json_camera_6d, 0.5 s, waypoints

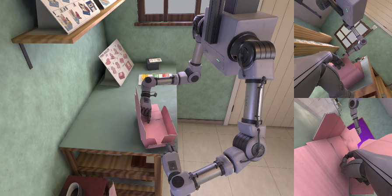R -17 133 1289, -27 93 26, 25 32 -91, 0, tips 33 78 94, 26 110 121, 5 40 64, -11 38 58, -27 36 54. L 114 282 930, -9 9 99, 12 99 -8, 75, tips 15 -2 125, 25 -92 125, 5 -91 125, -11 -40 66, -27 -37 59. Base. Camera 1653, -4 -81 -58
{"right": {"position": [-0.017, 0.133, 1.289], "rotation": [0.931, 0.183, 0.315, 0.246, 0.324, -0.914], "gripper": 0.000, "thumb": [0.033, 0.078, 0.094], "index": [0.026, 0.110, 0.121], "middle": [0.005, 0.040, 0.064], "ring": [-0.011, 0.038, 0.058], "little": [-0.027, 0.036, 0.054]}, "left": {"position": [0.114, 0.282, 0.930], "rotation": [0.989, -0.112, 0.096, 0.119, 0.990, -0.076], "gripper": 0.075, "thumb": [0.015, -0.002, 0.125], "index": [0.025, -0.092, 0.125], "middle": [0.005, -0.091, 0.125], "ring": [-0.011, -0.040, 0.066], "little": [-0.027, -0.037, 0.059]}, "base": [0.000, 0.000, 0.000]}

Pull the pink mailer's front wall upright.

{"right": {"position": [-0.003, 0.103, 1.274], "rotation": [0.954, 0.163, 0.251, 0.180, 0.357, -0.917], "gripper": 0.000, "thumb": [0.033, 0.078, 0.094], "index": [0.024, 0.081, 0.126], "middle": [0.005, 0.040, 0.064], "ring": [-0.011, 0.038, 0.058], "little": [-0.027, 0.036, 0.054]}, "left": {"position": [0.116, 0.282, 0.931], "rotation": [0.989, -0.113, 0.095, 0.120, 0.990, -0.075], "gripper": 0.075, "thumb": [0.015, -0.002, 0.125], "index": [0.024, -0.092, 0.125], "middle": [0.005, -0.092, 0.125], "ring": [-0.011, -0.040, 0.066], "little": [-0.027, -0.037, 0.059]}, "base": [0.000, 0.000, 0.000]}
